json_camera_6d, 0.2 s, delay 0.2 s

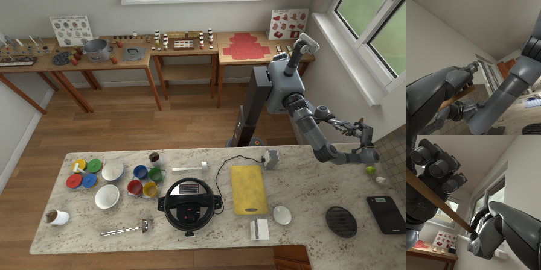R 983 -65 1190, -16 -61 78, 21 -79 -57, 0, tips 17 32 108, 25 54 109, 6 44 67, -13 42 60. L 867 14 1129, 19 98 -12, -33 18 93, 0, tips 67 -95 79, 27 -77 103, 6 -80 109, -15 -75 104. Base. Camera 1272, -1 -51 -86
{"right": {"position": [0.983, -0.065, 1.190], "rotation": [-0.965, -0.077, -0.252, 0.213, -0.792, -0.572], "gripper": 0.000, "thumb": [0.017, 0.032, 0.108], "index": [0.025, 0.054, 0.109], "middle": [0.006, 0.044, 0.067], "ring": [-0.013, 0.042, 0.060]}, "left": {"position": [0.867, 0.014, 1.129], "rotation": [-0.924, 0.134, -0.358, -0.334, 0.176, 0.926], "gripper": 0.000, "thumb": [0.067, -0.095, 0.079], "index": [0.027, -0.077, 0.103], "middle": [0.006, -0.080, 0.109], "ring": [-0.015, -0.075, 0.104]}, "base": [0.000, 0.000, 0.000]}

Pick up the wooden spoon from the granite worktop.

{"right": {"position": [0.984, -0.067, 1.190], "rotation": [-0.965, -0.077, -0.252, 0.213, -0.793, -0.571], "gripper": 0.000, "thumb": [0.018, 0.035, 0.107], "index": [0.025, 0.051, 0.107], "middle": [0.006, 0.044, 0.067], "ring": [-0.014, 0.041, 0.060]}, "left": {"position": [0.868, 0.013, 1.129], "rotation": [-0.924, 0.133, -0.359, -0.334, 0.177, 0.926], "gripper": 0.000, "thumb": [0.067, -0.095, 0.079], "index": [0.027, -0.077, 0.103], "middle": [0.006, -0.081, 0.110], "ring": [-0.016, -0.075, 0.104]}, "base": [0.000, 0.000, 0.000]}
